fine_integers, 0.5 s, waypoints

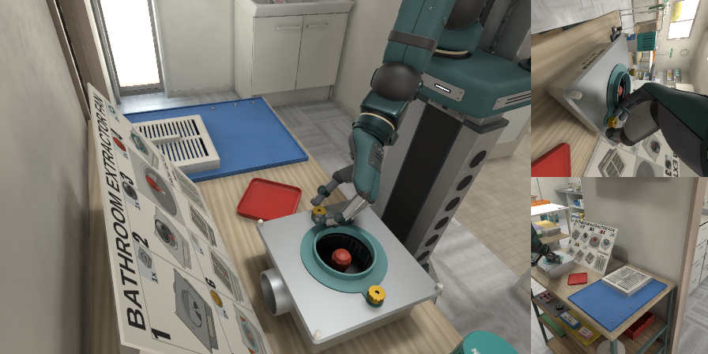R 554 243 102, 62 -25 -74, 32 95 -6, 26, tips 15 26 124, 21 67 125, 5 67 125. Base. Camera 837 544 496, -38 -67 -64, -89 45 5
55424,24258,10218,3648,23938,-2148,2586,1501,2607,12427,2069,6694,12486,453,6693,12497,0,0,0

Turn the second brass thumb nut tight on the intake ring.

55417,24263,10160,3719,23945,-2193,1509,1509,3211,12429,2094,6193,12547,453,6293,12497,34,2,1
